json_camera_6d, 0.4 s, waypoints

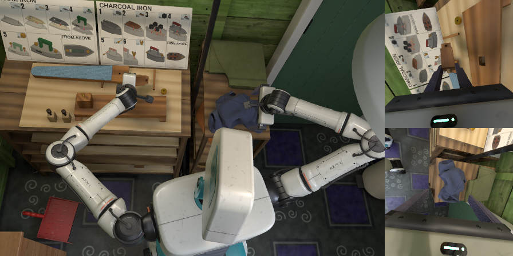R 238 -67 1329, -13 7 99, 8 -99 8, 128. L -262 -198 1448, -11 -36 92, -14 93 35, 39. Base. Camera 1425, 11 -41 -91
{"right": {"position": [0.238, -0.067, 1.329], "rotation": [-0.988, -0.086, -0.126, 0.077, -0.994, 0.081], "gripper": 0.128}, "left": {"position": [-0.262, -0.198, 1.448], "rotation": [0.984, 0.091, 0.152, -0.139, 0.927, 0.349], "gripper": 0.039}, "base": [0.000, 0.000, 0.000]}

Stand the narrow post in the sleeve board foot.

{"right": {"position": [0.238, -0.067, 1.329], "rotation": [-0.988, -0.086, -0.125, 0.076, -0.994, 0.081], "gripper": 0.128}, "left": {"position": [-0.264, -0.188, 1.428], "rotation": [0.755, 0.567, 0.329, -0.647, 0.726, 0.235], "gripper": 0.029}, "base": [0.000, 0.000, 0.000]}
